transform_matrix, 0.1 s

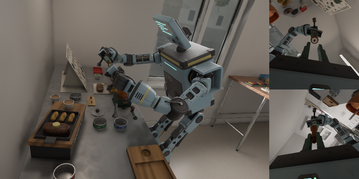R 588 -80 283, 3 100 -2, -73 1 -68, 15. L 589 42 283, -2 -100 -1, 74 -2 68, 27. Base. Camera 858 1019 637, -37 -83 -43, -93 33 16
right matrix: 0.680 -0.732 0.032 0.588 -0.033 0.013 0.999 -0.080 -0.732 -0.681 -0.015 0.283; gripper: 0.015
left matrix: 0.676 0.736 -0.018 0.589 -0.007 -0.018 -1.000 0.042 -0.737 0.676 -0.007 0.283; gripper: 0.027
base: 0.000 0.000 0.000

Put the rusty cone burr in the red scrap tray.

right matrix: 0.679 -0.733 0.030 0.590 -0.030 0.013 0.999 -0.081 -0.733 -0.680 -0.013 0.283; gripper: 0.000
left matrix: 0.677 0.736 -0.017 0.590 -0.007 -0.017 -1.000 0.040 -0.736 0.677 -0.006 0.284
